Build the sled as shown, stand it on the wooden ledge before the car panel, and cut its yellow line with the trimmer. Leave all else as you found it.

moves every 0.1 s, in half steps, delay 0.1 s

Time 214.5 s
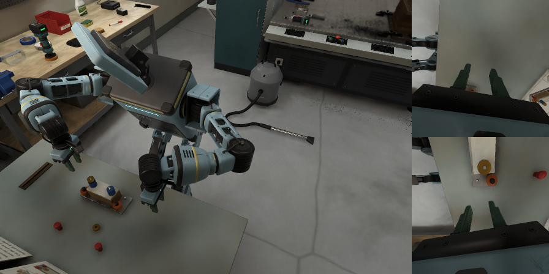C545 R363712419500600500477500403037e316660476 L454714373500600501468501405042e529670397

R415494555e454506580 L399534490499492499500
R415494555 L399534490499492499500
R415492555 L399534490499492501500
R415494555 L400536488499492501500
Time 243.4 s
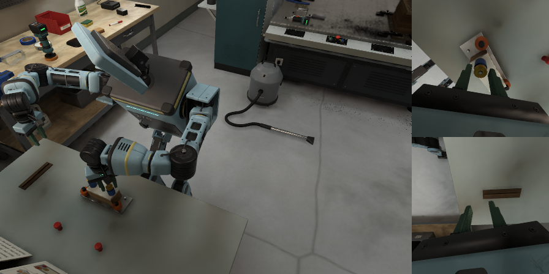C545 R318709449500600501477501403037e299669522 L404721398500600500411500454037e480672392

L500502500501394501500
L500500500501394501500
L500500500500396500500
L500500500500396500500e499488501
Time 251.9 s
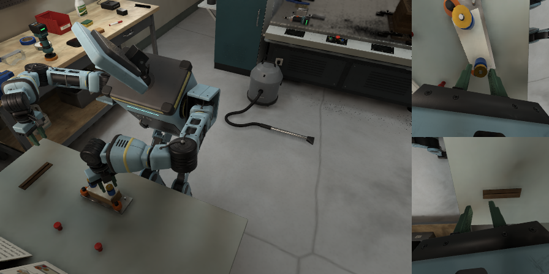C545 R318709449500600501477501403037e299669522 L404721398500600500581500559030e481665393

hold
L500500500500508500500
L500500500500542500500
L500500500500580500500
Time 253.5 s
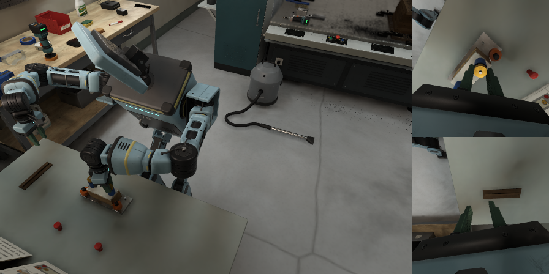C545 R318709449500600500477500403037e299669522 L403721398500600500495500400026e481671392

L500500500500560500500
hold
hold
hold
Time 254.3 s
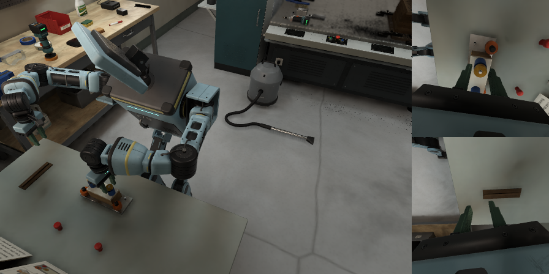C545 R318709449500600501477501403037e299669522 L403721398499600500453500412036e481672391

L500488500
L500466500
L500462482500494500500
L499476448500482503500
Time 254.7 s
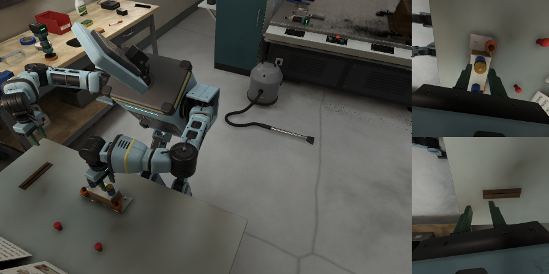C545 R318709449500600501477501403037e299669522 L403716398499600500453500412036e480671392

L496494421500474506503
L494508405500468508500e503500500
L495516401500466508500e500506500
L496516400500466508500
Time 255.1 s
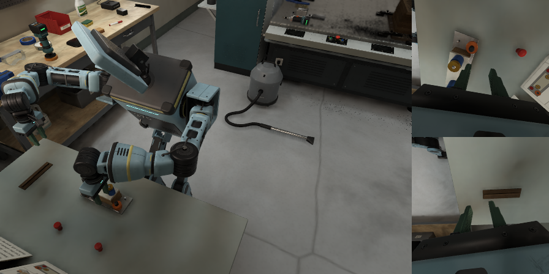C545 R318708449500600500477500403037e299668522 L402716380495600501473499404039e481670392

L495518401500466508500
L494516400500466508500
L494524408499468507500
L496534421499470507500
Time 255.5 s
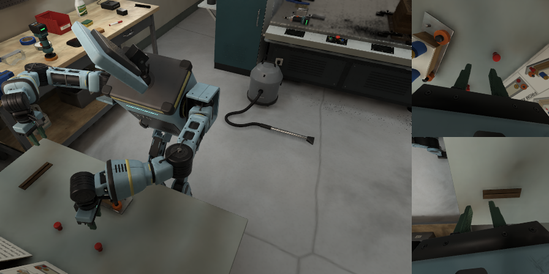C545 R318709449500600501477500403037e299668522 L401720358489599501499500400039e477673392

L497548444500478506500
L498562466
L496552483497498500500
L497526494
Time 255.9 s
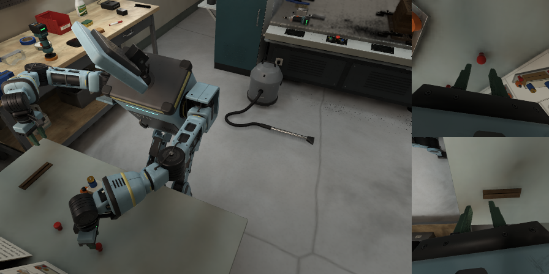C545 R318709449500600501477501403037e299668522 L400731347486599500511501401039e470678394

hold
hold
hold
L501518501
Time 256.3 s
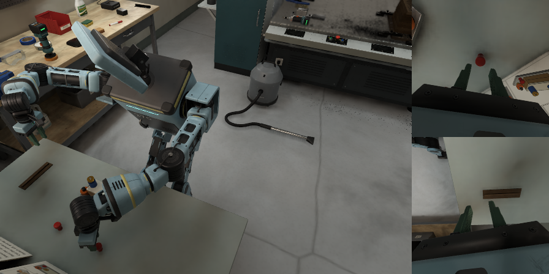C545 R318709449500600500477500403037e299668522 L400733347486599499512500401039e469680394

L502538504
L500542503
L500532500
L500522500
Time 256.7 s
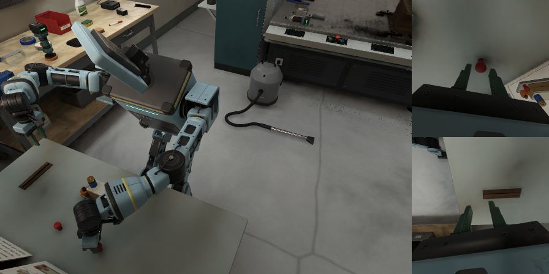C545 R318709449500600501477501403037e299668522 L400740348486599499512500401039e470683394

L500514500
L500508500
hold
hold
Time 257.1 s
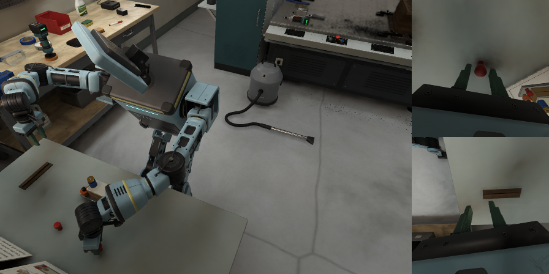C545 R318709449500600501477501403037e299668522 L400743348486599499512500401039e470685394

L500500500500500500460
hold
hold
hold
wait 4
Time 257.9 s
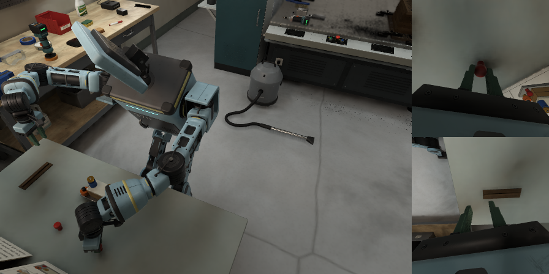C545 R318709449500600501477501403037e299668522 L400743348486599499512500401024e470685394

L500486500
L500462500
L504444517500504500500
L511438548500514500500
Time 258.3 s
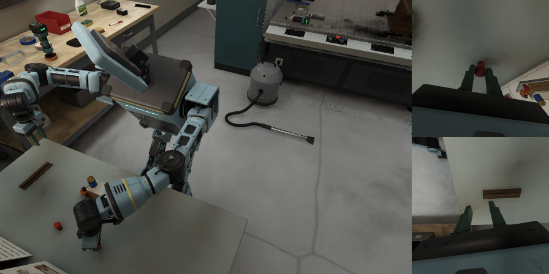C545 R318709449500600501477501403037e299668522 L400737348486599499511500401024e470683394

L519440571501520501500
L521444581501524501500
L521448587503526500500
L521448590503526500500
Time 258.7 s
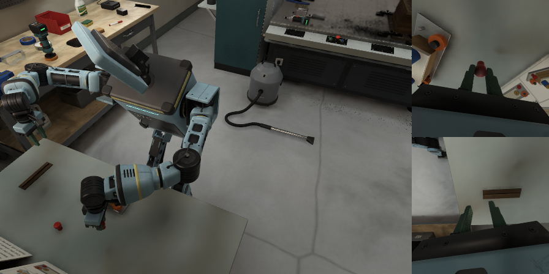C545 R318709449500600501477501403037e299668522 L404724363485599500495499400024e483677391

L521448590501526499500
L521448590501526499500e534468501
L521450590503526500500
L521452590503528500500
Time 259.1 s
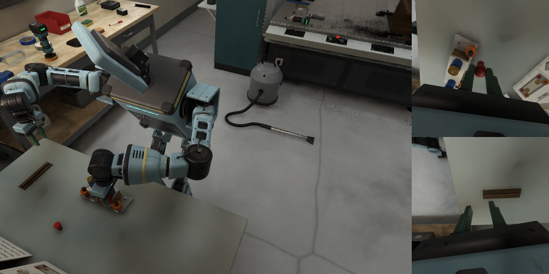C545 R318709449500600500477500403037e299668522 L410713383486599503476499403024e492671390

L520474580501526499500
L514514562501518499500
L508548539503510500500
L504568517
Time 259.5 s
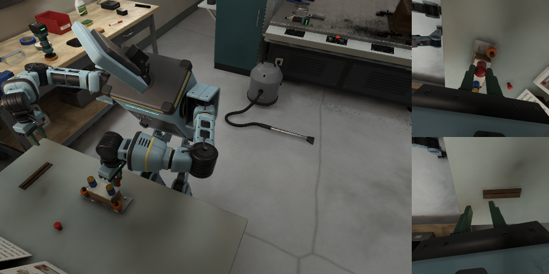C545 R318709449500600500477500403037e299668522 L414711398487599505461500408024e497669390

L502556504500502500500
L500528500
hold
hold
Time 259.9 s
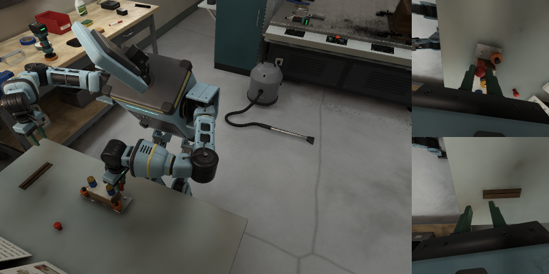C545 R318709449500600501477501403037e299668522 L414720399487599506459500409024e498675390

hold
L500532500
L500562500499500499500
L500562500
L499546501
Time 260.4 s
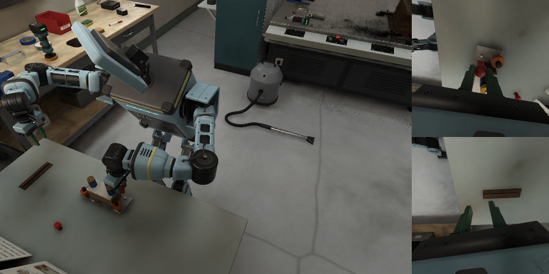C545 R318709449500600500477500403037e299668522 L414727399487599505459500409024e498679390

L499532501
L500518500e500502500
L500510500
L500510500
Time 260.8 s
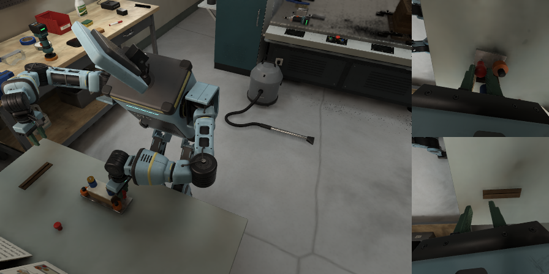C545 R318709449500600501477501403037e299668522 L414735399487599505459500409024e498682390

L500512500
L500512500
L500514500
L500514500
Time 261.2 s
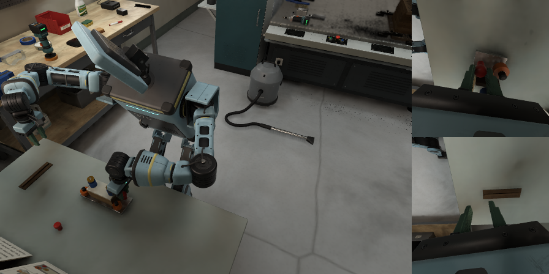C545 R318709449500600501477501403037e299668522 L414737399487599505459500409024e498683390

L500512500
L500512500
L500514500
L500520500
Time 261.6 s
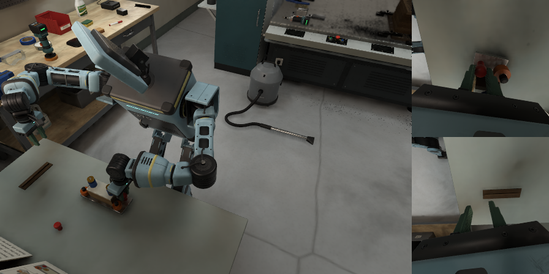C545 R318708449500600500477500403037e299668522 L414739399487599505459499409024e498684390

hold
hold
L500514500
L500508500
L500502500
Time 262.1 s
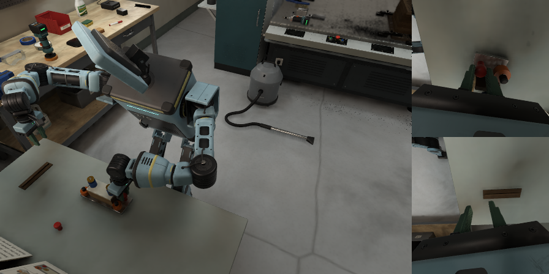C545 R318709449500600500477500403037e299668522 L414739399487599505459499409024e498684390

L500496500
hold
hold
R500482500 L500496500500500500510
R503468494 L500490500500500500506
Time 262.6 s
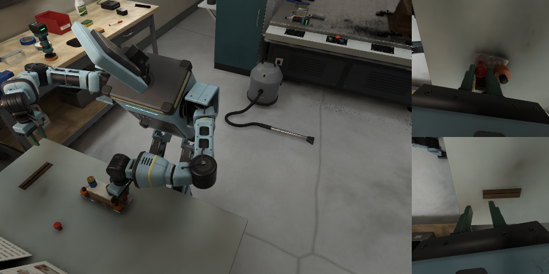C545 R318709449500600501477501403037e298668522 L414739399487599505459499409024e498684390

R517478467499506499500 L500466500
R531498436497516497503 L500442500
R538516419497520494500 L501430499
R541526413497520494500e515490427 L501430499
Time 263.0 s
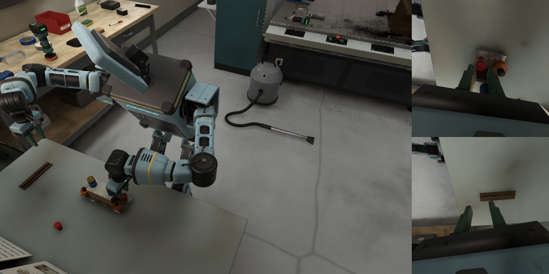C545 R321704442501600499471500404039e299666515 L414732399487599505459499409030e498681390

R541530413497522494500e519492425 L500430500
R541528413494522495500e522500425 L504432498
R542530411494520495500e526504424 L535448488500500497500
R542530411496520496500e530506425 L570468479498500496500
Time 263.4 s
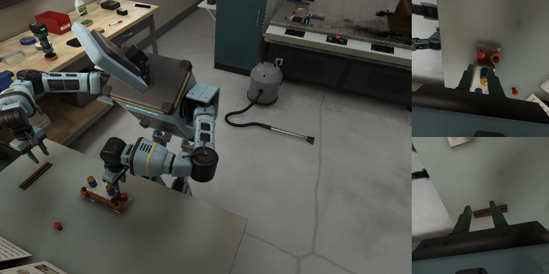C545 R330710422505600496456499410040e303664497 L414716399487599505459499409030e498673390

R544528413496522496500e535506426 L589482473498500496500e577490510
R544528413494522495500e537508429 L595492473500500494500e581494514
R539530412495522493500 L595496473500500494500e580500519
R539530412495522493500 L598498472500500494500e586504524
